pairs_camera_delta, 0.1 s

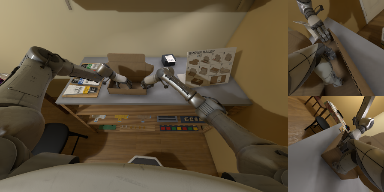R 22 -69 846, -15 35 93, -99 1 -16, 3, tips 18 44 131, 25 63 134, 7 63 133, -12 62 131. L -170 -69 870, 2 50 86, -100 0 2, 79, tips 11 -4 134, 24 -99 135, 7 -99 135, -12 -100 131. Base. Head 5 53. Camera 1491, 0 -60 -80

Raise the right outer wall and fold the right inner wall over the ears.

R: position x=+2 y=-1 z=+3 rotation rx=-2.1 ry=-4.8 rz=+1.8 grip=-3 thumb thumb_x=-5 thumb_y=+21 thumb_z=-9 index index_x=-3 index_y=-19 index_z=-8 middle middle_x=-1 middle_y=-9 middle_z=-3 ring ring_x=+0 ring_y=-5 ring_z=-2 | L: position x=-1 y=+6 z=+5 rotation rx=-0.1 ry=-0.5 rz=+0.7 grip=+1 thumb thumb_x=+0 thumb_y=+0 thumb_z=+0 index index_x=+1 index_y=+0 index_z=+0 middle middle_x=+0 middle_y=+0 middle_z=+0 ring ring_x=+0 ring_y=+0 ring_z=+0 | base forward=+0 left=+0 turn_left=+0.0 | head pan=+0.1 tilt=+0.0
